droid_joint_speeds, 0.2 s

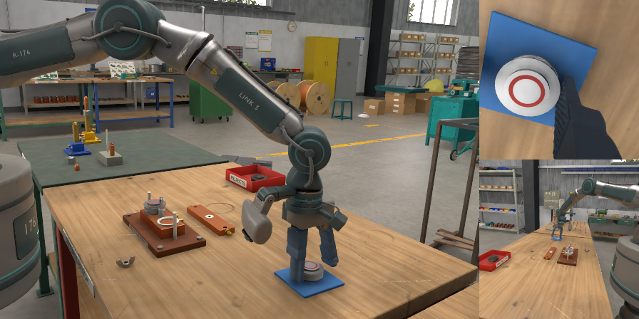R joints 19 68 59 0 53 -130, 707 -229 23, -1 0 -100, -93 -36 1, 72. Torso joints 253. Base. Camera 444 -904 432, 20 95 -25, 98 -20 2

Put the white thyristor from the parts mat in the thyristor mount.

[0.00, 0.00, 0.00, 0.00, 0.00, 0.00, 0.56, 0.000, 0.000, 0.000, 0.00]
